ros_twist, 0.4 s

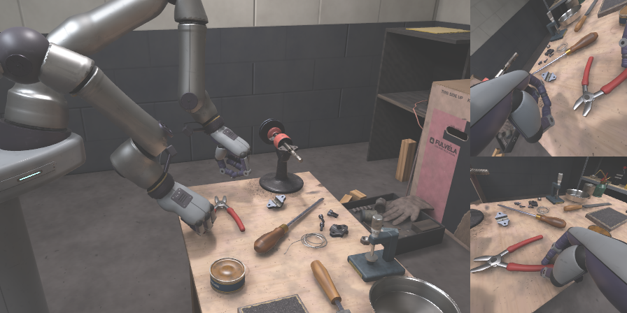R 394 351 16, -14 43 -89, 99 14 -9, 0, tips 16 38 136, 23 57 138, 6 32 79, -11 28 71. L 332 537 48, 1 1 -100, -95 -31 -1, 0, tips 17 -43 112, 23 -54 114, 6 -32 82, -11 -29 72. Camera 970 -212 558, -59 70 -41, 76 64 -1

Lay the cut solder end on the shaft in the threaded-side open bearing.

right_twist: {linear: {x: 0.000, y: 0.000, z: 0.000}, angular: {x: 0.00, y: 0.00, z: 0.00}}
right_gripper: {position: 0.000}
right_thumb: {thumb_x: 0.003, thumb_y: 0.000, thumb_z: 0.000}
right_index: {index_x: 0.000, index_y: -0.003, index_z: -0.003}
right_middle: {middle_x: 0.000, middle_y: 0.000, middle_z: 0.000}
right_ring: {ring_x: 0.000, ring_y: 0.000, ring_z: 0.000}
left_twist: {linear: {x: 0.006, y: 0.007, z: 0.072}, angular: {x: 0.05, y: -0.02, z: 0.67}}
left_gripper: {position: 0.000}
left_thumb: {thumb_x: 0.000, thumb_y: 0.000, thumb_z: 0.000}
left_index: {index_x: 0.000, index_y: 0.000, index_z: 0.000}
left_middle: {middle_x: 0.000, middle_y: 0.000, middle_z: 0.000}
left_ring: {ring_x: 0.000, ring_y: 0.000, ring_z: 0.000}
